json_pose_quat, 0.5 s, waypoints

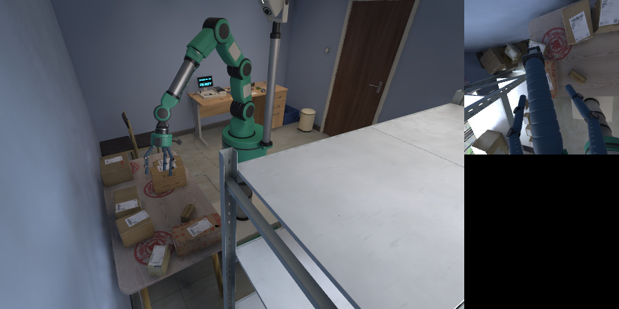R 683 275 482, 27 34 -90, 52 -84 -16, 118. Camera 843 1281 1190, -42 -73 -53, -87 50 0
{"arm": {"position": [0.683, 0.275, 0.482], "rotation": [0.134, -0.943, -0.249, -0.176], "gripper": 0.118}}

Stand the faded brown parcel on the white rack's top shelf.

{"arm": {"position": [0.720, 0.316, 0.394], "rotation": [0.219, -0.963, 0.018, -0.157], "gripper": 0.115}}
